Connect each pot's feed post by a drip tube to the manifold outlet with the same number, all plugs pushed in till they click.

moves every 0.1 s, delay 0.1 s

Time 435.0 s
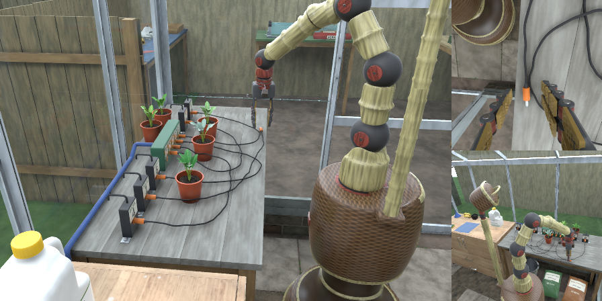C527 R536660633500600507400500497052e598533567

R501510499
R500508499501500500500
R500505499
R501504499500500500468
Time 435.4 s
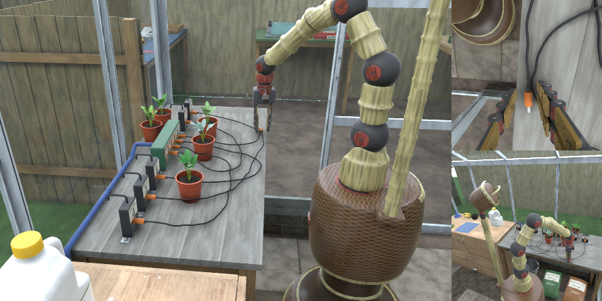C527 R537666633500600507400500497031e596534569

R500501499
R499500499
hold
hold
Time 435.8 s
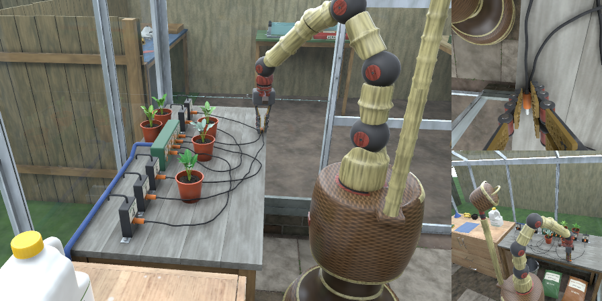C527 R537667633500600507400500497014e596534570

hold
R499488497
R497477493501499501500
R491472481504495505500
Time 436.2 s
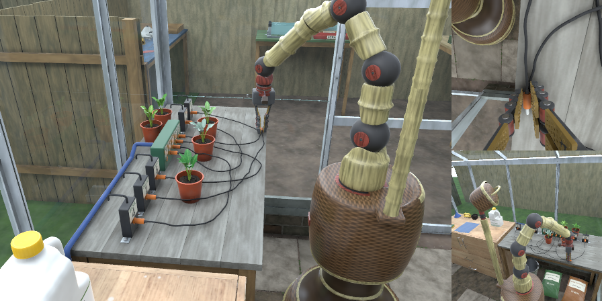C527 R536664633500600507400500497013e597533567

R485476468506490508500
R482483462506486509500
R481489463505484509500
R481493465505484509500
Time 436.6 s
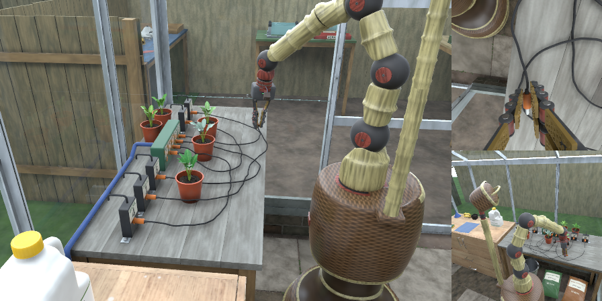C527 R530656622490598514402492484013e605530557

R482494465505484509500
R482494464505483508500
R482494462505483508500
R481495460504482506500
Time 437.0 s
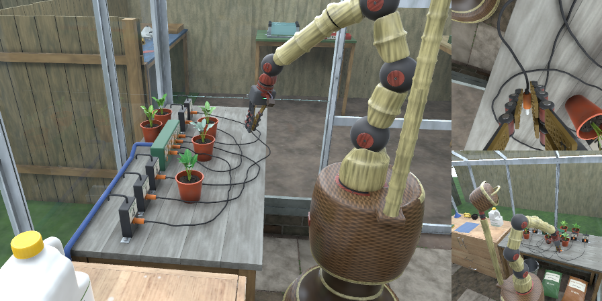C527 R521654605473594518411482458013e615529548

R481496457503481503500
R481496455502480500500
R482497454502480499500
R483498454502480500500
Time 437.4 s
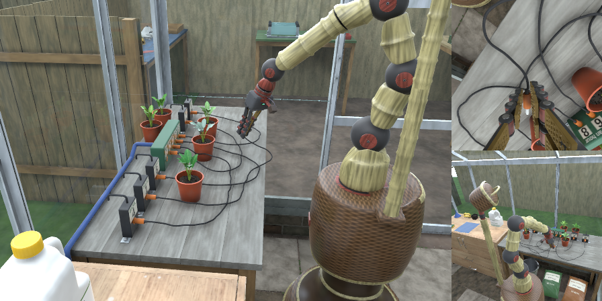C527 R514652589465593516424482437013e617529546

R483499454502480500500
R482499454502480500500
R479499456502480498500
R475500462501481495500
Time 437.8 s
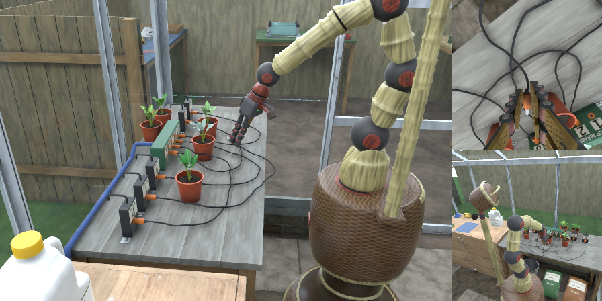C527 R506652569463592510444486418013e616529545

R471501468501482492500
R467502476501483490500
R464503483502484490500
R463503490501484489500
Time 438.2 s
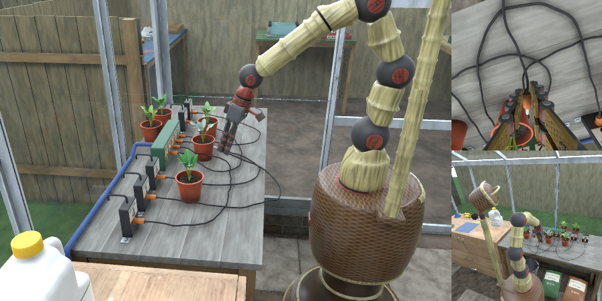C527 R494653555471596504467494406013e602530546

R463503495501485489500
R458504498501488489500
R454507500500491491500
R456508502500495495500
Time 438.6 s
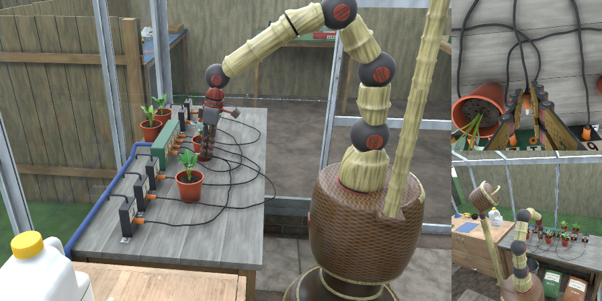C527 R478655552488599501486500401013e578536547

R462508504500498499500
R472506505
R481504505
R491502504
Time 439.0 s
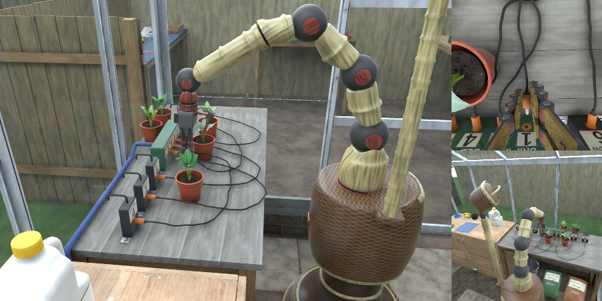C527 R461659553493600501491500400013e561545548

hold
hold
hold
hold
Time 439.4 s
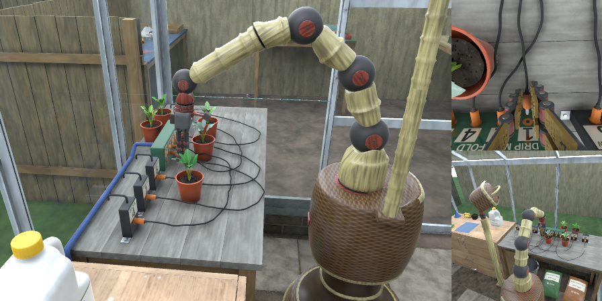C527 R458660554492600501491500400013e559546548

hold
hold
R502498502
hold
hold
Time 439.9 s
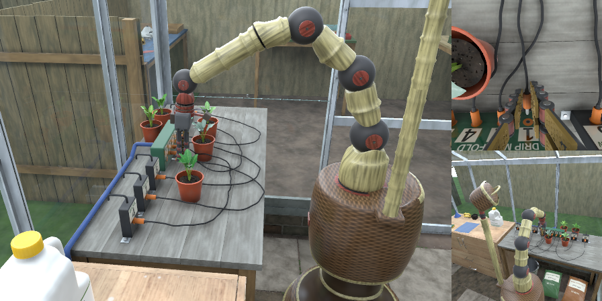C527 R458660554492600501491500400013e559546548

hold
R496498500
R492498500
R492498501
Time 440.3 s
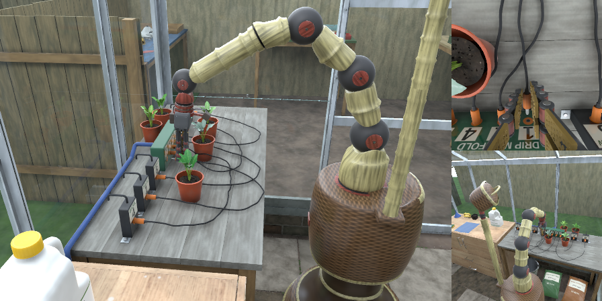C527 R457660554492600501491500400013e558546548

R494498502
R495498502
R494498501
R493498501
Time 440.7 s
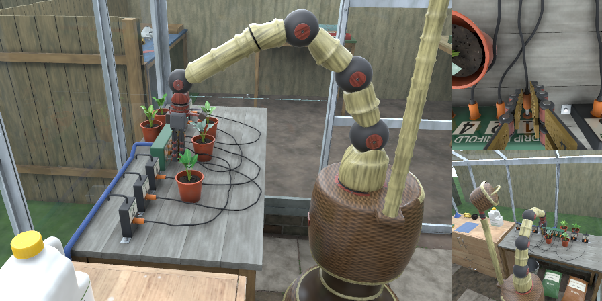C527 R454660554493600501491500400013e556548548

R493498502
R495498502
hold
R497499501500500501500
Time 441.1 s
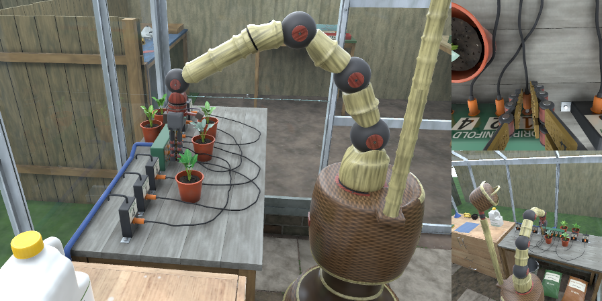C527 R453659554493600501491500400013e554549549

hold
hold
R495498502
R491497502
R488496502
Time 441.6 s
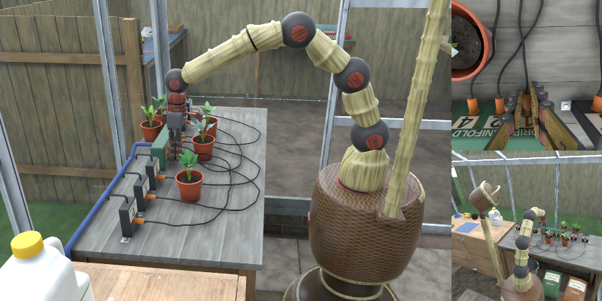C527 R452659554493600501491500400013e553550549

R486496503
R484496502
R483496502
R487495503
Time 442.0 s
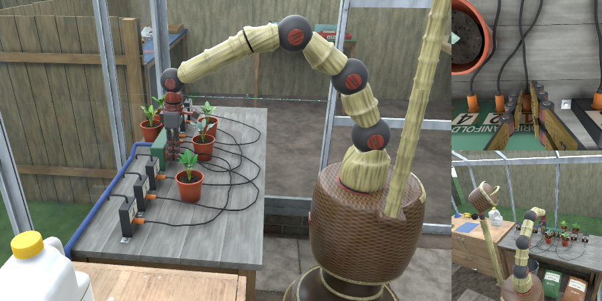C527 R450659555497600501491500400013e549553549

R489495504
R493496503
R498497501
R501497501
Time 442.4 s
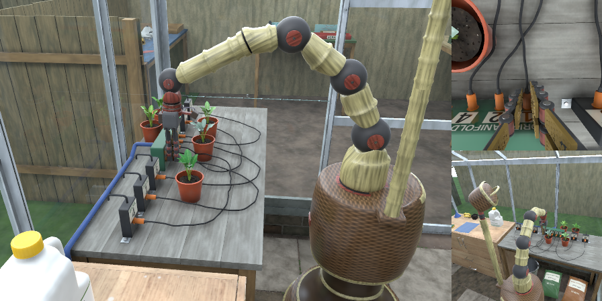C527 R450659555496600500492500400013e550552549

R504498500
R504498500
hold
hold
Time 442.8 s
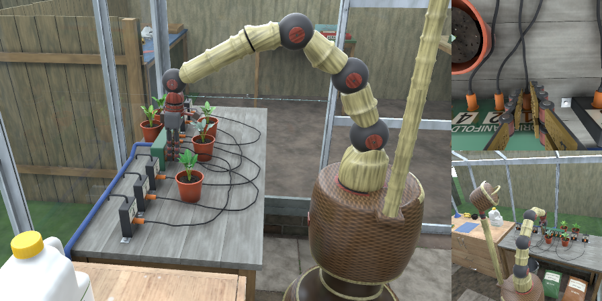C527 R450659555493600501491500400013e552550549

R504498501500500500514
hold
hold
hold
